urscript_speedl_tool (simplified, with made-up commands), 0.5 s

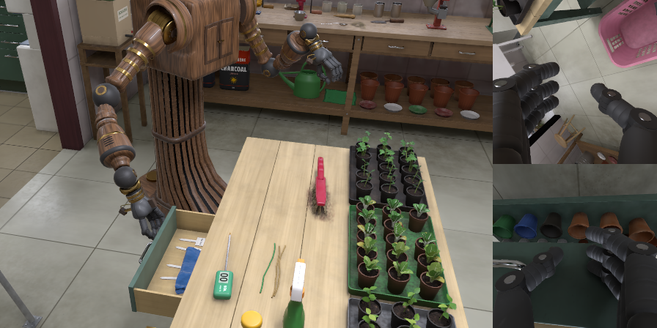R -293 1092 1253, 42 89 -20, 22 12 97, 26, tips 0 -23 145, 23 21 147, 0 21 146, -23 22 147. L 402 770 1951, 49 80 -36, -51 59 63, 37, tips 0 28 145, 23 -26 146, 0 -26 146, -23 -26 147. Camera 1767, 1 53 85, 100 -2 0

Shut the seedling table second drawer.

right: speedl(in_tool([-0.127, 0.005, 0.066, 0.07, -0.24, -0.01]), a=5)
right: rq_move(201)
right: set_thumb([0.000, 0.000, 0.000])
right: set_index([0.000, 0.000, 0.000])
right: set_middle([0.000, 0.000, 0.000])
right: set_ring([0.000, 0.000, 0.000])
left: speedl(in_tool([0.000, 0.000, 0.000, 0.00, 0.00, 0.00]), a=5)
left: rq_move(181)
left: set_thumb([0.000, 0.000, 0.000])
left: set_index([0.000, 0.000, 0.000])
left: set_middle([0.000, 0.000, 0.000])
left: set_ring([0.000, 0.000, 0.000])
